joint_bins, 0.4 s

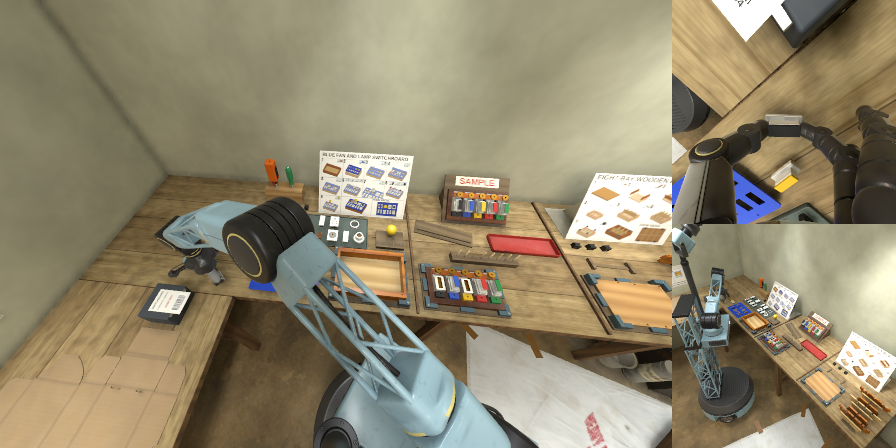R joints -82 63 18 65 -19 55 25, 45 856 42, 0 0 -100, 23 97 0, 35, tips 0 -30 175, 30 101 174, 0 28 178, -30 100 174. Torso joints 539. Base. Head 35 52. Camera 1 247 863, 50 35 -79, 58 -82 0

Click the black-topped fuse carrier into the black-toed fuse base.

128 125 128 129 129 130 128 34 128 128 128 128 125 130 128 128 128 128 126 129 128 128 128 128 128 128
